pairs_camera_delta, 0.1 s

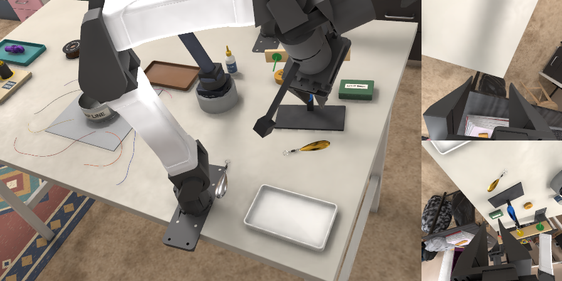R 178 -67 694, 44 23 87, -81 -33 49, 26. L 460 -347 951, 18 65 74, 34 -75 57, 75. Camera 662, -22 -67 -71

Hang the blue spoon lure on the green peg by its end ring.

R: position x=-15 y=-18 z=+16 rotation rx=-0.3 ry=-3.8 rz=-11.8
